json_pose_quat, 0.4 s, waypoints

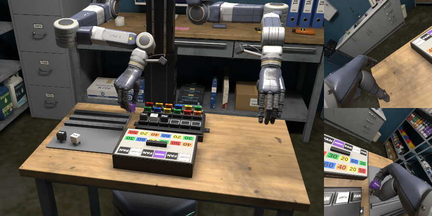R 472 -3 1007, 2 -1 -100, 90 -44 2, 19, tips 16 27 124, 24 61 125, 7 60 125, -10 43 56, -22 42 51. L 548 455 1071, 0 -1 -100, -100 -1 0, 96, tips 15 12 123, 21 -106 124, 4 -106 125, -13 -107 122, -28 -104 102. Base. Camera 1526 317 1566, -87 -16 -46, -19 98 0
{"right": {"position": [0.472, -0.003, 1.007], "rotation": [0.010, 0.849, 0.529, 0.005], "gripper": 0.019, "thumb": [0.016, 0.027, 0.124], "index": [0.024, 0.061, 0.125], "middle": [0.007, 0.060, 0.125], "ring": [-0.010, 0.043, 0.056], "little": [-0.022, 0.042, 0.051]}, "left": {"position": [0.548, 0.455, 1.071], "rotation": [0.004, 0.712, -0.702, 0.001], "gripper": 0.096, "thumb": [0.015, 0.012, 0.123], "index": [0.021, -0.106, 0.124], "middle": [0.004, -0.106, 0.125], "ring": [-0.013, -0.107, 0.122], "little": [-0.028, -0.104, 0.102]}, "base": [0.000, 0.000, 0.000]}

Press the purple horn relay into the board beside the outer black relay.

{"right": {"position": [0.453, 0.115, 1.006], "rotation": [0.007, 0.748, 0.663, 0.007], "gripper": 0.004, "thumb": [0.018, 0.049, 0.117], "index": [0.022, 0.051, 0.121], "middle": [0.006, 0.047, 0.120], "ring": [-0.010, 0.042, 0.056], "little": [-0.021, 0.041, 0.051]}}
